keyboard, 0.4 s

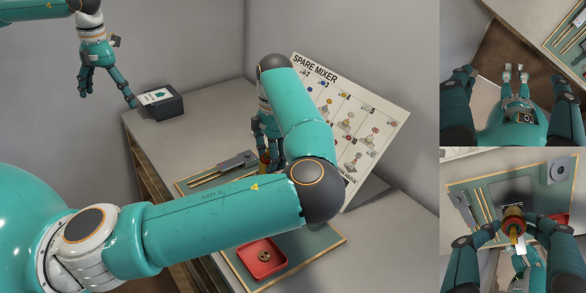R 103 552 639, 0 100 0, 37 0 -93, 38, tips 0 -28 145, 12 27 147, -12 27 146. L -289 433 754, 0 100 0, 89 0 -45, 126, tips 0 75 145, 12 -74 147, -12 -74 147. Base. Camera 714, -2 62 78, 100 3 0

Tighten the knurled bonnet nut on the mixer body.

R> s1 q7 z5 thumb 0 -2 0 index 0 2 0 middle 0 2 0
